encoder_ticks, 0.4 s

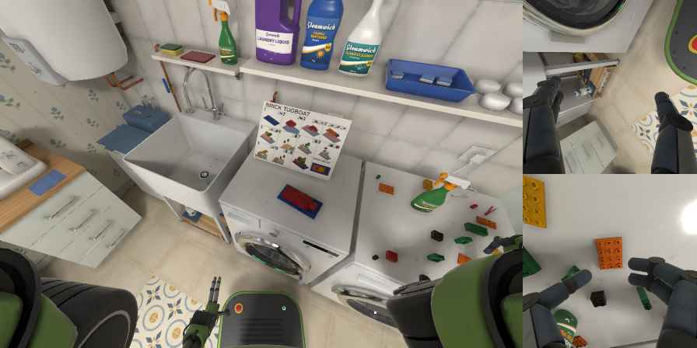R joints 76 27 89 22 -82 148, 266 -777 912, 0 0 -100, -77 64 0, 45, tips 0 -32 129, 12 31 131, -12 31 131. L joints -7 -34 73 -2 -33 8, 202 219 512, 72 0 -69, -69 0 -72, 126, tips 0 75 145, 12 -74 147, -12 -74 147. Torso joints 595. Base. Head 0 52. Camera 106 -2 1595, 62 0 -78, 0 -100 0
2909,2353,3064,2304,1111,3733,45,0,-32,129,12,31,131,-12,31,131,1969,1661,2884,2031,1667,2140,126,0,75,145,12,-74,147,-12,-74,147,595,0,0,2048,2049,2634

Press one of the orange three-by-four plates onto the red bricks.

2907,2327,3023,2305,1174,3714,45,0,-32,129,12,31,131,-12,31,131,1969,1661,2884,2031,1667,2141,126,0,75,145,12,-74,147,-12,-74,147,595,0,0,2048,2049,2634
